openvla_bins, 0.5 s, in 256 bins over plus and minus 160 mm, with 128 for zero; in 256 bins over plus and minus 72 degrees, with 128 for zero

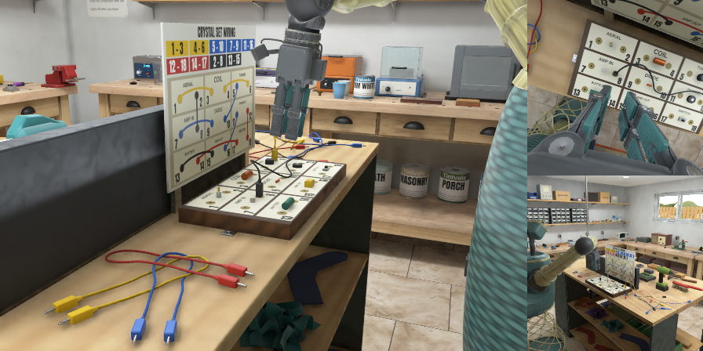R 44 -90 936, -15 94 31, 33 -25 91, 24. Base. Camera 1219, 2 -96 -27

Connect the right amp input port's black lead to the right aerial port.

142 112 207 129 95 121 55 128 128 128
